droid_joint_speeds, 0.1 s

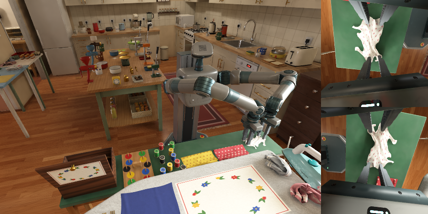R joints 116 -3 -120 86 -59 63 -12, 572 110 813, 1 1 -100, 100 -4 0, 32. L joints 106 46 -106 111 98 -81 -15, 565 240 813, 0 -1 -100, -98 -20 0, 27. Torso joints 525. Base. Camera 1226 -654 1633, -81 23 -54, 29 96 -3

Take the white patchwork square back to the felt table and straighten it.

[-0.01, 0.00, 0.00, 0.00, 0.00, 0.00, 0.00, 0.76, 0.00, 0.00, 0.00, 0.00, -0.01, 0.00, -0.04, 0.79, -0.001, 0.000, 0.000, 0.00]
